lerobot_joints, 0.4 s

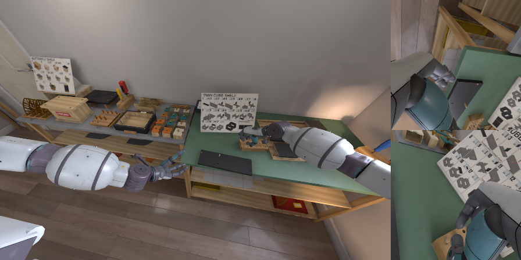R joints 67 49 -76 85 79 -37 -15, 744 -224 72, 3 4 -100, 71 70 5, 4, tips 24 41 133, 26 76 136, 9 54 93. L joints 85 66 -126 131 -20 -31 -91, 498 145 144, 74 -67 0, 0 0 100, 119, tips 22 13 152, 30 -129 154, 5 -130 154. Torso joints 551. Base. Camera 132 14 754, 70 12 -71, 17 -99 0
{"right_j1.pos": 67.1, "right_j2.pos": 49.4, "right_j3.pos": -75.9, "right_j4.pos": 85.5, "right_j5.pos": 79.1, "right_j6.pos": -37.2, "right_j7.pos": -14.5, "right_grip.pos": 3, "right_thumb_x.pos": 23.9, "right_thumb_y.pos": 40.9, "right_thumb_z.pos": 132.8, "right_index_x.pos": 26.4, "right_index_y.pos": 75.6, "right_index_z.pos": 135.6, "right_middle_x.pos": 8.5, "right_middle_y.pos": 54.2, "right_middle_z.pos": 92.8, "left_j1.pos": 85.2, "left_j2.pos": 65.9, "left_j3.pos": -126.0, "left_j4.pos": 131.1, "left_j5.pos": -20.5, "left_j6.pos": -31.3, "left_j7.pos": -90.9, "left_grip.pos": 100, "left_thumb_x.pos": 21.8, "left_thumb_y.pos": 13.5, "left_thumb_z.pos": 151.5, "left_index_x.pos": 29.9, "left_index_y.pos": -128.5, "left_index_z.pos": 154.0, "left_middle_x.pos": 5.5, "left_middle_y.pos": -129.8, "left_middle_z.pos": 154.4, "t1.pos": 551.4, "forward.pos": 0.0, "left.pos": 0.0, "turn_left.pos": 0.0}

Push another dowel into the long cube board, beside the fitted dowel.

{"right_j1.pos": 67.0, "right_j2.pos": 48.9, "right_j3.pos": -76.1, "right_j4.pos": 84.7, "right_j5.pos": 78.8, "right_j6.pos": -37.5, "right_j7.pos": -14.7, "right_grip.pos": 3, "right_thumb_x.pos": 24.0, "right_thumb_y.pos": 41.0, "right_thumb_z.pos": 132.9, "right_index_x.pos": 26.2, "right_index_y.pos": 75.5, "right_index_z.pos": 135.5, "right_middle_x.pos": 8.5, "right_middle_y.pos": 54.2, "right_middle_z.pos": 92.9, "left_j1.pos": 85.1, "left_j2.pos": 65.9, "left_j3.pos": -126.0, "left_j4.pos": 131.1, "left_j5.pos": -20.6, "left_j6.pos": -31.3, "left_j7.pos": -90.9, "left_grip.pos": 100, "left_thumb_x.pos": 21.8, "left_thumb_y.pos": 13.6, "left_thumb_z.pos": 151.5, "left_index_x.pos": 29.9, "left_index_y.pos": -129.5, "left_index_z.pos": 153.9, "left_middle_x.pos": 5.5, "left_middle_y.pos": -129.7, "left_middle_z.pos": 154.8, "t1.pos": 551.5, "forward.pos": 0.0, "left.pos": 0.0, "turn_left.pos": 0.0}
